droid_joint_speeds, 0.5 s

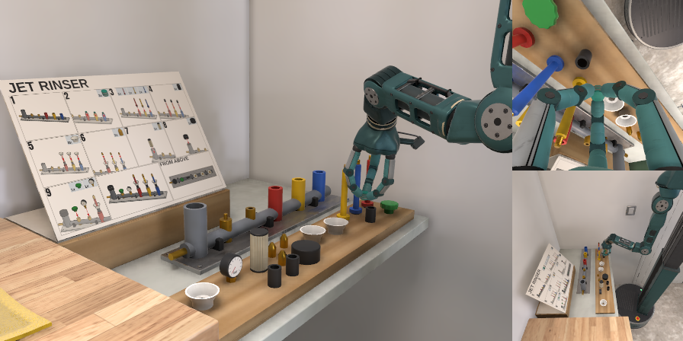R joints 0 -6 110 -27 -73 -124, 413 -30 79, 12 10 -99, -62 78 0, 11, tips 0 -14 151, 12 7 151, -12 7 151. Torso joints 811. Base. Camera -339 673 382, 84 -48 -25, -50 -87 0

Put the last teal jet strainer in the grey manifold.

[0.23, 0.40, 0.10, -0.01, -0.48, -0.28, 0.90, 0.000, 0.000, 0.000, 0.000, 0.000, 0.000, 0.000, 0.000, 0.000, 0.000, 0.000, 0.000, 0.000]
